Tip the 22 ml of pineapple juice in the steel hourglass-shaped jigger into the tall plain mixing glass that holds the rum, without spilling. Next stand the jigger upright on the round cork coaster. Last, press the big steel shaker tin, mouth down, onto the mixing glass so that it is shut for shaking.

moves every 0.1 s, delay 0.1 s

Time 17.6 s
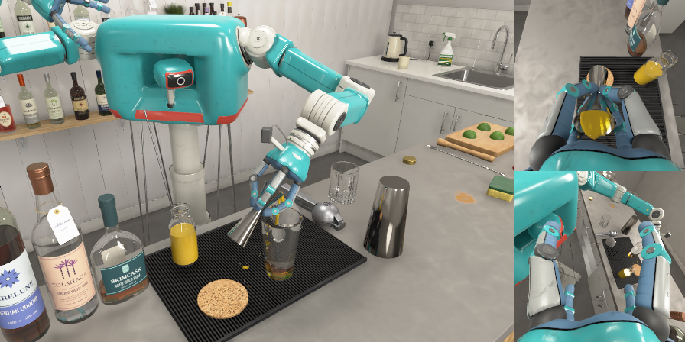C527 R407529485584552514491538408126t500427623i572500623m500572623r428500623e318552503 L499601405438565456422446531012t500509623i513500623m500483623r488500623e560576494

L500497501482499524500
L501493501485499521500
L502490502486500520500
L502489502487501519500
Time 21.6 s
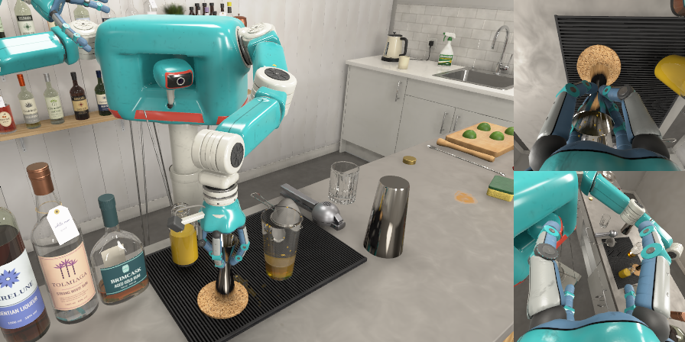C527 R407529485584552514491538408126t500427623i572500623m500572623r428500623e319552503 L483622395500600497401501516012t500508622i512500623m500483624r489500622e508562464

hold
hold
L500500501i485499491r513499492
L500503501
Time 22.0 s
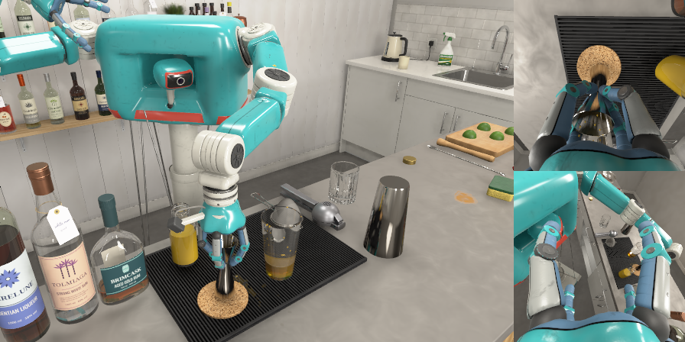C527 R407529485584552514491538408126t500427623i572500623m500572623r428500623e319552503 L482623395500600496401501516012t500508622i512500623m500483624r489500622e508562464

L500504502
L500504501
L501503501
L500502501
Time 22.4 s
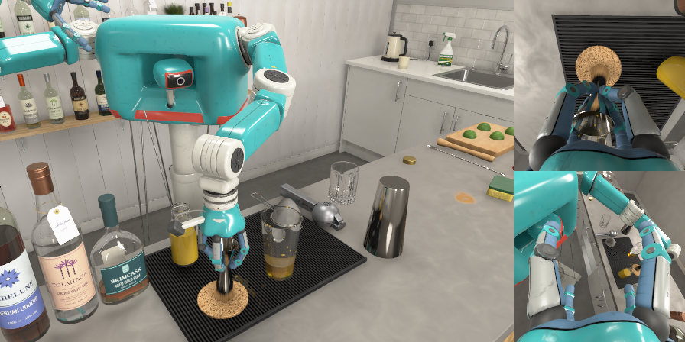C527 R407529485584552514491538408126t500427623i572500623m500572623r428500623e319552503 L482625395500600496401500516012t500508622i512500622m500483624r489500622e508563464

L501498501i486499492r513499493
hold
hold
hold
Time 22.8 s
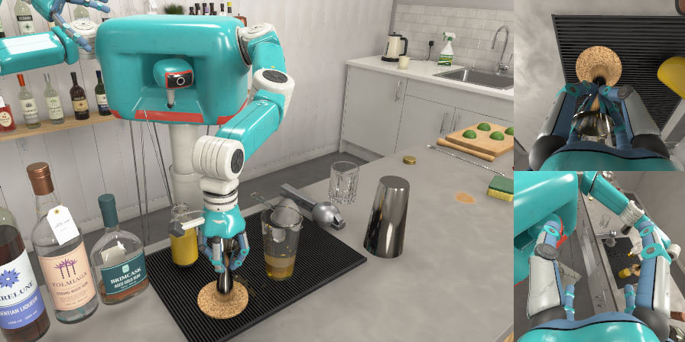C527 R407529485584552514491538408126t500427623i572500623m500572623r428500623e319552503 L482625395500600496401501516012t500508622i512500622m500483624r489500622e507563464

hold
hold
Lt500494497i491499496m500513494r508499496
Lt500499499i498500499m500502499r501500499
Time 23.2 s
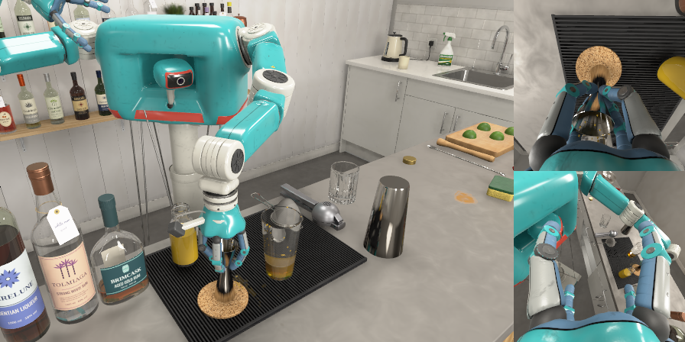C527 R407529485584552514491538408126t500427623i572500623m500572623r428500623e319552503 L482625395500600496401501516012t500508622i512500622m500483624r488500622e507563464

Lt500501500i501500500m500499500r499500500
Lt500502500i502500500m500498500r498500500
Lt500503500i503500500m500497500r497500500
Lt500509500i506500500m500495500r494500500
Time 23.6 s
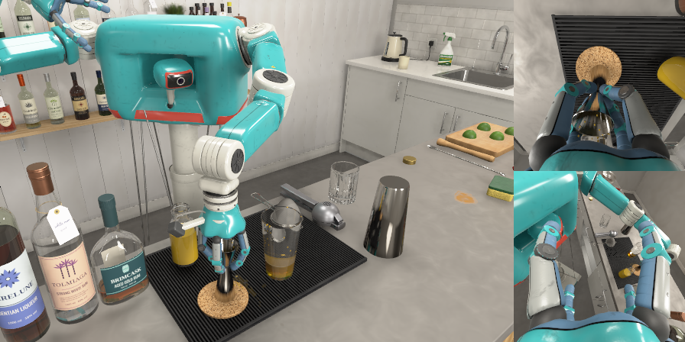C527 R407529485584552514491538408126t500427623i572500623m500572623r428500623e319552503 L482625395500600496401500516016t500510623i514500623m500480624r487500622e507563464

Lt500517500i515500500m500487499r485500500
Lt500523500i522500500m500481499r478500501
Lt500526500i527500500m500475499r473500501
Lt500527500i528500500m500473499r471500500
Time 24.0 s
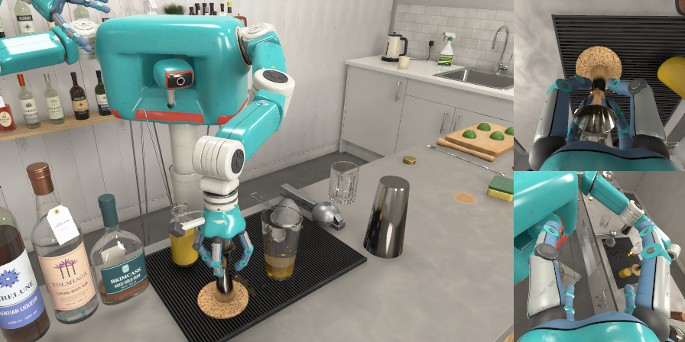C527 R407529485584552514491538408126t500427623i572500623m500572623r428500623e319552503 L482625395500600496401501516044t500527623i527500623m500469623r474500623e507563464

Lt500527500i528500500m500473500r471500500
Li518500500m500483500r481500500
Lm500493500
hold
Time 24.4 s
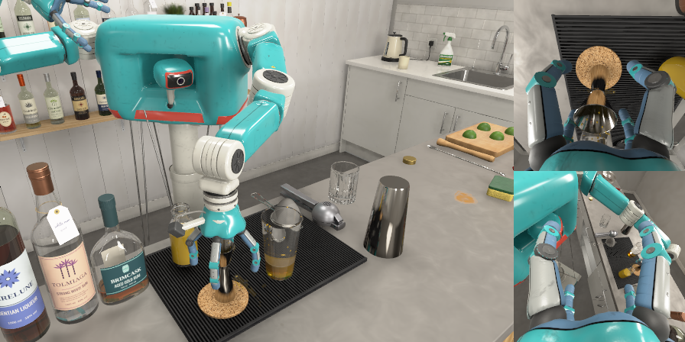C527 R407529485584552514491538408126t500427623i572500623m500572623r428500623e319552503 L482625395500600496401500516107t500559623i559500624m500439624r441500624e507563464

hold
hold
R503495501498501502500 L500493501
R510487500493505508500 L500480501
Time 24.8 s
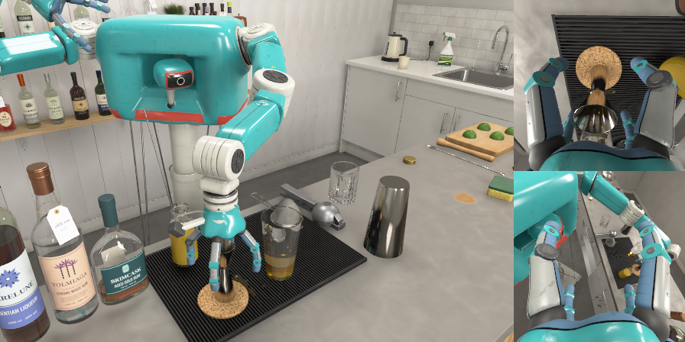C527 R407529485584552514491538408126t500427623i572500623m500572623r428500623e319552503 L482625395500600496401500516111t500562623i561500624m500438624r438500624e507563464

R517479499489508513500 L502465501
R522473499486510517500 L506451503499499501500
R521472499486510517500 L515449507498496502500
R517478500489508513500 L529462515496493503500
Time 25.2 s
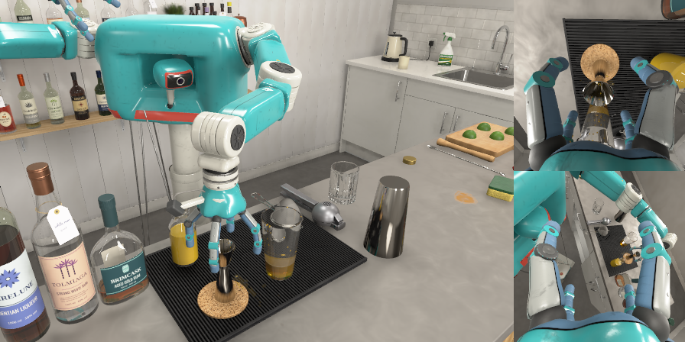C527 R413522483574567497476521405126t500427623i572500623m500572623r428500623e323535500 L483611395500600496401500516111t500562623i561500624m500438624r438500624e513557464

R513484499491507510500 L540474522495491503500
R509490500494504506500 L547479526495489504500
R503495501 L552480529494488505500
L555483531493487506500
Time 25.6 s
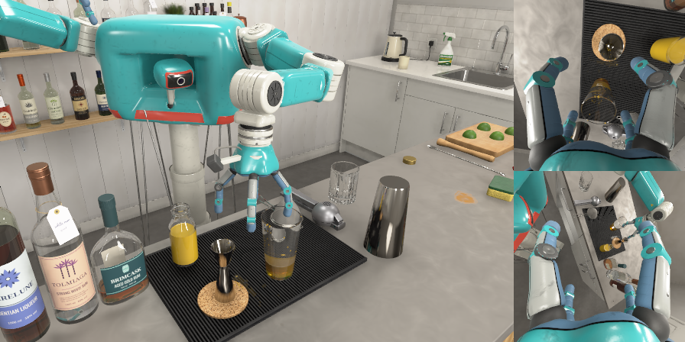C527 R419515482561577480465503406126t500427623i572500623m500572623r428500623e331520500 L500599403496599488400496502111t500562623i561500624m500438624r438500624e538554471

R499498502500500500500 L555487531493487505500
L556491531493487505500
L557495531493487505500
L558496531493487505500
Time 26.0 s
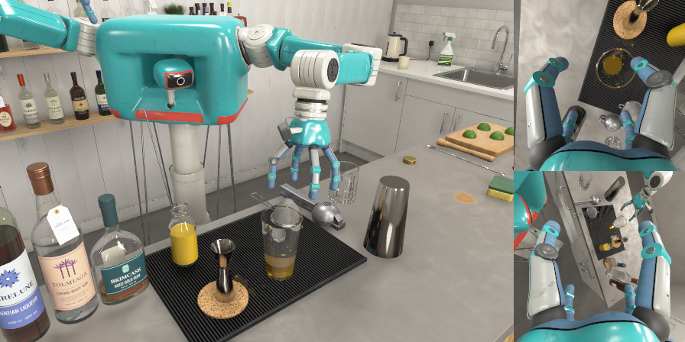C527 R419514482561577480465503406126t500427623i572500623m500572623r428500623e331519500 L524593416492597476402488483111t500562623i561500624m500438624r438500624e564550491

L558497531492487505500
L557497531492487505500
L557497531493487505500
R500499501 L554497529493488505500
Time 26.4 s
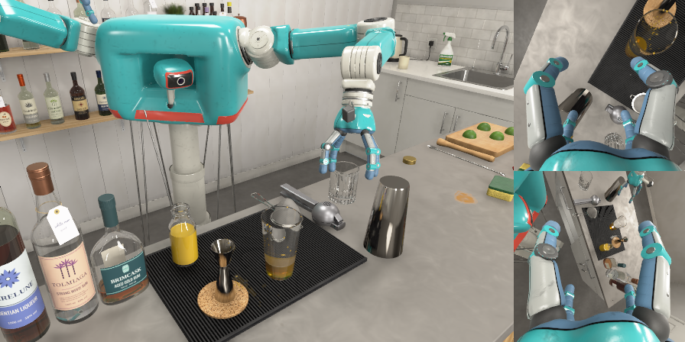C527 R419515482561577480465503406126t500427623i572500623m500572623r428500623e331519500 L549593429491592463409477466111t500562623i561500624m500438624r438500624e578536517

L552497527493488505500
L544496522494490504500
L532497516496493502500
L518498509498496501500
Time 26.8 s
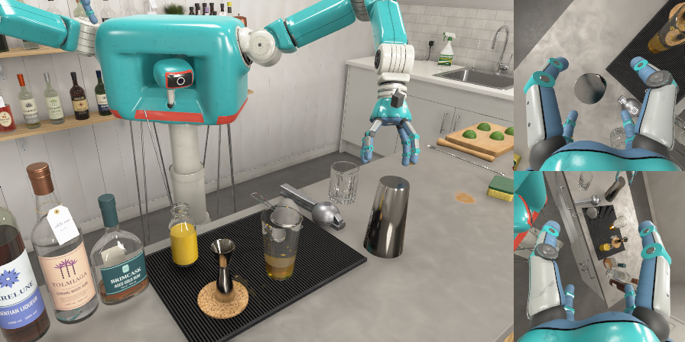C527 R418515482561577480465503406126t500427623i572500623m500572623r428500623e331519500 L571592441492588453418467453111t500562623i561500624m500438624r438500624e574514532

L507499503499498501500
hold
hold
L499498501
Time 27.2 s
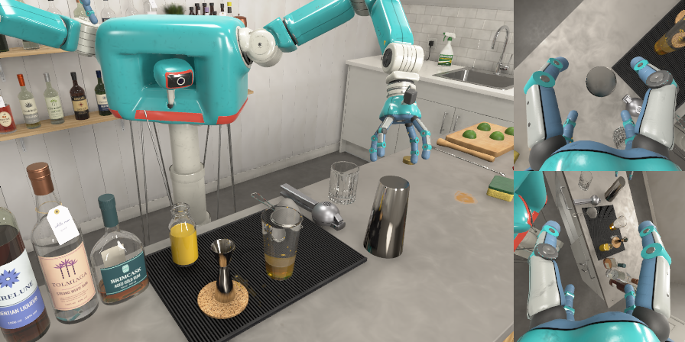C527 R419515482561577480465503406126t500427623i572500623m500572623r428500623e331519500 L576592443492586450421464450111t500562623i561500624m500438624r438500624e573512534

hold
hold
R500498502
hold
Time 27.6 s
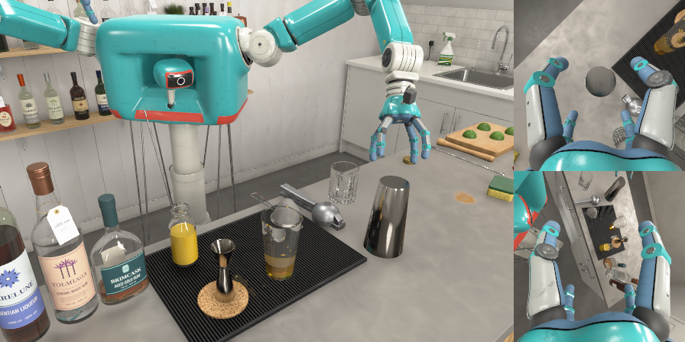C527 R419515482561577480465503406126t500427623i572500623m500572623r428500623e331519500 L575592443492587451421465451111t500562623i561500624m500438624r438500624e573512534

hold
L499508496t500496500i499500499m500501499r501500499
L498518492t500492500i496500499m500504499r503500499
R501499500 L498525492t500494500i496500500m500504500r504500500
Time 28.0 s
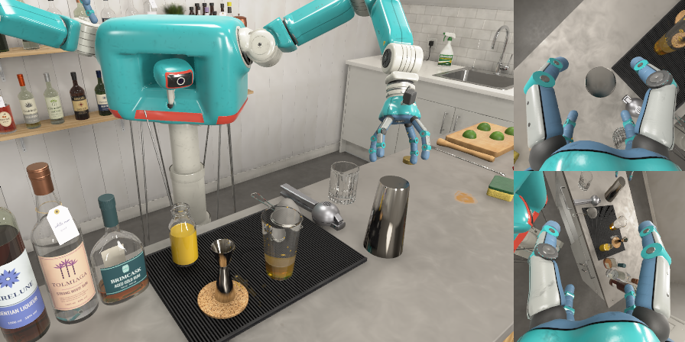C527 R419514483561577480465503406126t500427623i572500623m500572623r428500623e331519500 L575592443492587450421465451110t500562623i561500623m500438624r438500624e574513533

L498528494i494500500m500505500r505500500
L499530496i494500500m500506500r505500500
L500528498i495500500r505500500
L500523499t500499500i494500500m500505500r505500500
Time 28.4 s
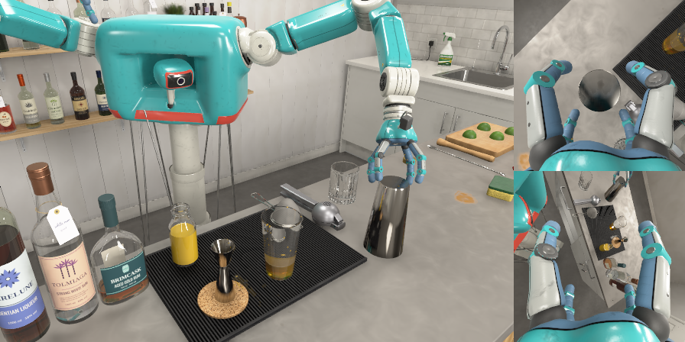C527 R419514483561577480465503406126t500427623i572500623m500572623r428500623e331519500 L574606439492587451421465450098t500555623i555500623m500444623r444500623e577523529

L500516499t500498500i494500500m500506500r505500500
L500508500t500497500i494500500r505500500
Lt500496500i495500500m500505500r505500500
Lt500496500i495500500m500505500r505500500
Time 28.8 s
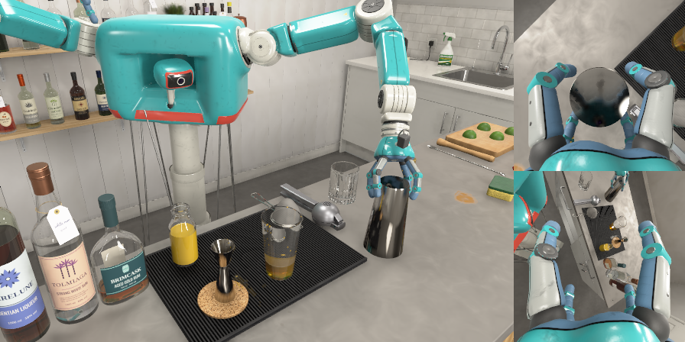C527 R419514483561577480465503406126t500427623i572500623m500572623r428500623e331519500 L574614438492587451421465451089t500553623i548500623m500450623r450500623e578528527

Lt500496500i495500500m500505500r505500500
Lt500496500i495500500m500505500r505500500
Lt500496500i495500500m500505500r505500500
Lt500496500i495500500m500505500r505500500
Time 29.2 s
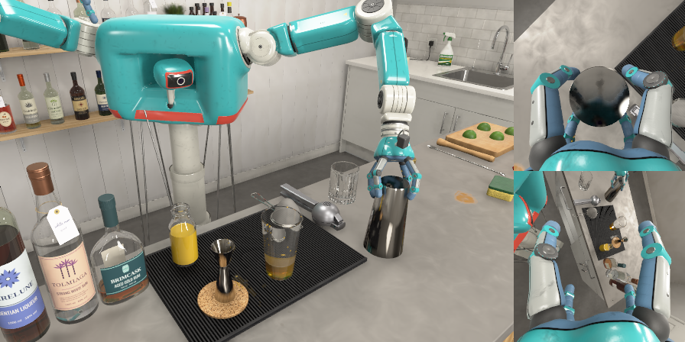C527 R419514483561577480465503406126t500427623i572500623m500572623r428500623e331519500 L574614438492587450421465450079t500548623i543500623m500456623r455500623e578528527

Lt500495500i500500501m500500501r500500501
Lt500495500i501500500m500499500r499500500
Lt500495500
Lt500497500i494500499m500506499r506500499
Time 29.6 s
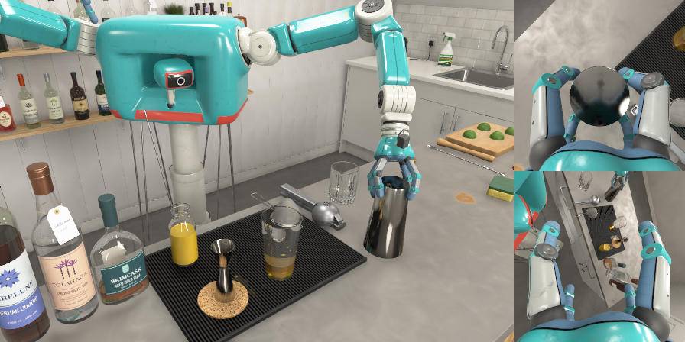C527 R419514483561577480465503406126t500427623i572500623m500572623r428500623e331519500 L574614438492587450421465451074t500543623i543500624m500456623r455500624e578528527

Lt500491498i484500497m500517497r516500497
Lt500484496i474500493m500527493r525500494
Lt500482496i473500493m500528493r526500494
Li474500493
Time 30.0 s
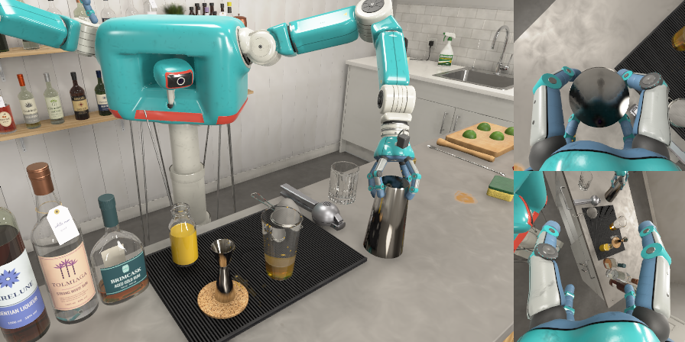C527 R419514483561577480465503406126t500427623i572500623m500572623r428500623e331519500 L574614438492587451421465451069t500541623i540500623m500458623r458500623e578528527

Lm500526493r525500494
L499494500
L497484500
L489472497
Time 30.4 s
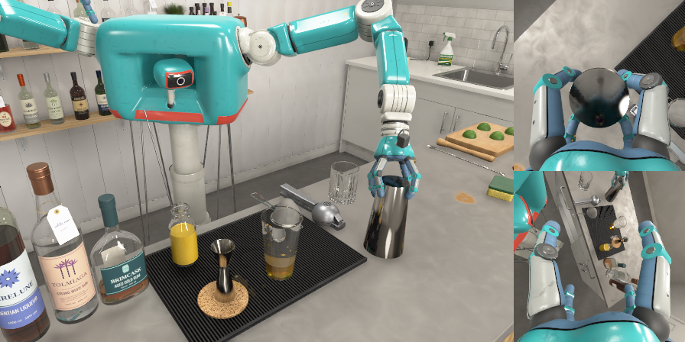C527 R419514483561577480465503406126t500427623i572500623m500572623r428500623e331519500 L574613438492587451421465450068t500540623i539500623m500459623r459500623e578528527

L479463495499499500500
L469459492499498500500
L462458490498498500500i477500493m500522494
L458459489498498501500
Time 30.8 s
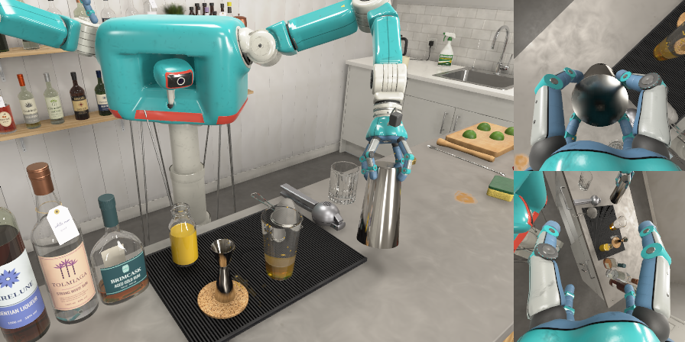C527 R419514483561577480465503406126t500427623i572500623m500572623r428500623e331519500 L566599436493586450421465449064t500539623i538500623m500462622r461500623e577522528

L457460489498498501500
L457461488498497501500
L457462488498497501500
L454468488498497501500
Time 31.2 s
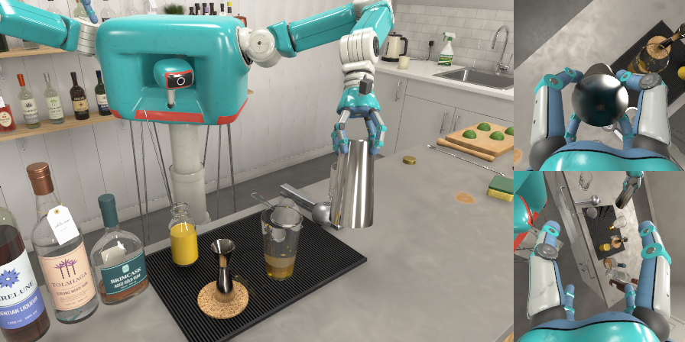C527 R419514483561577480465503406126t500427623i572500623m500572623r428500623e331519500 L547582430495585447423463448064t500539623i538500623m500462622r461500623e577526525

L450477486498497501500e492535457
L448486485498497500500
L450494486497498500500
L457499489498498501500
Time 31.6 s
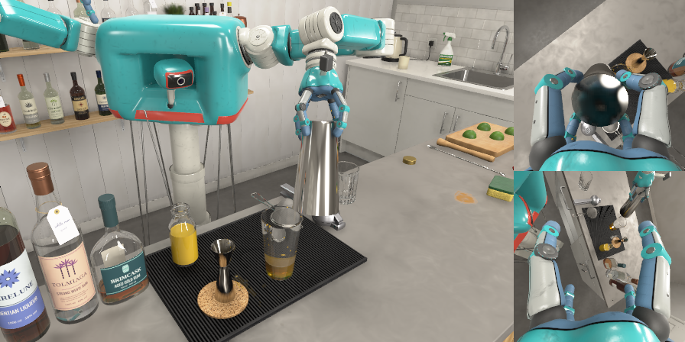C527 R419514483561577480465503406126t500427623i572500623m500572623r428500623e331519500 L526572423497583445426461445064t500539623i538500623m500462622r461500623e574541507

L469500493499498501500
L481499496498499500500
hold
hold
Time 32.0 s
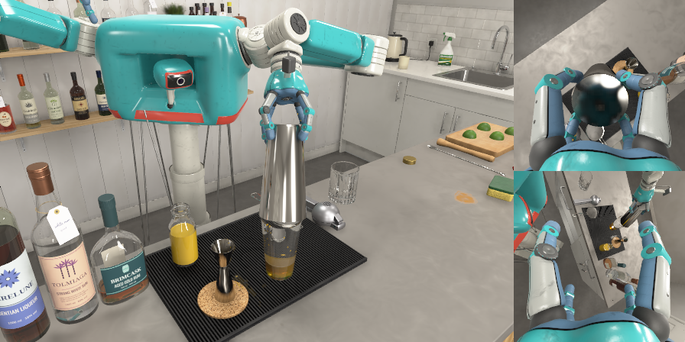C527 R419514482561577480465503406126t500427623i572500623m500572623r428500623e331519500 L512572419498582442427459445064t500539623i538500623m500462622r461500623e567547494

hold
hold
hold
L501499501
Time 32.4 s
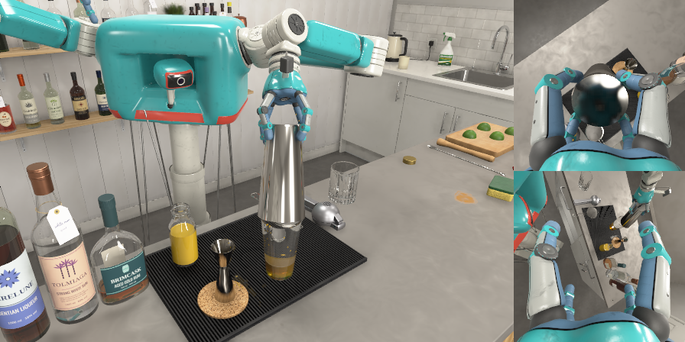C527 R419514482561577480465503406126t500427623i572500623m500572623r428500623e331519500 L511572419498581442427459445064t500539623i538500623m500462622r461500623e567547494

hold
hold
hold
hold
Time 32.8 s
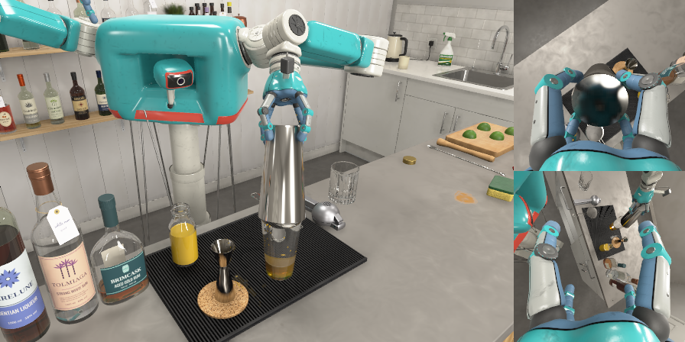C527 R419514482561577480465503406126t500427623i572500623m500572623r428500623e331519500 L512572419498581442427459445064t500539623i538500623m500462622r461500623e567547495

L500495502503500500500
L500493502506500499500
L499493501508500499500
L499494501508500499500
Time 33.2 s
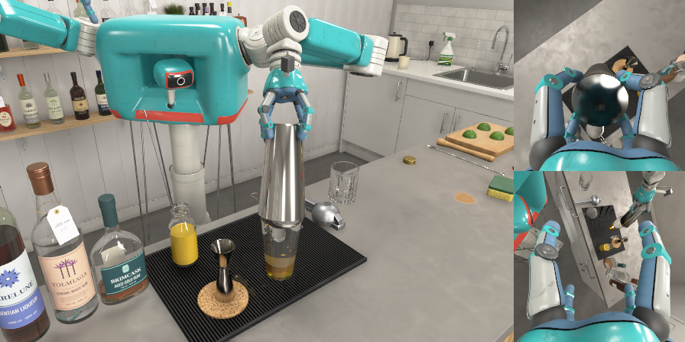C527 R419514483561577480465503406126t500427623i572500623m500572623r428500623e331519500 L512571419498583445427461444064t500539623i538500623m500462622r461500623e566546493

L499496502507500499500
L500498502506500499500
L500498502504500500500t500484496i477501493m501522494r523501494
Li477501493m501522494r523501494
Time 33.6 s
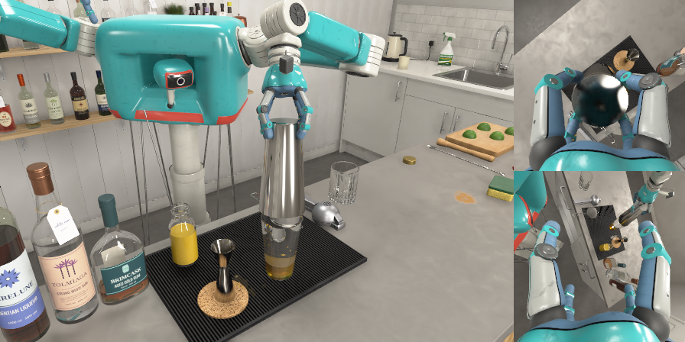C527 R419514482561577480465503406126t500427623i572500623m500572623r428500623e331519500 L511570419500590456427470439064t500539623i538500623m500462622r461500623e563546489

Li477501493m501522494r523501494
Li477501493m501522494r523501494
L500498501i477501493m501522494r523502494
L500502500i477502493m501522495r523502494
